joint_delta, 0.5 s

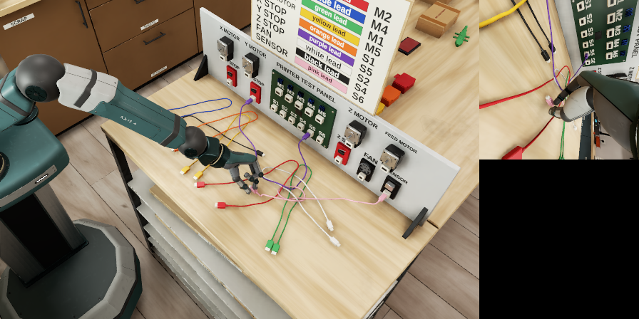R joints -48 47 85 0 -46, 548 516 26, 53 -6 -85, 13 99 0, 0, tips 15 35 124, 16 57 125, 6 43 74. Torso joints 611. Base. Camera 1023 33 1009, -45 42 -78, 69 73 -1

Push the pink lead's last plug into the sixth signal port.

R497513483508502501t500500500i500502501m499500500 B500500500
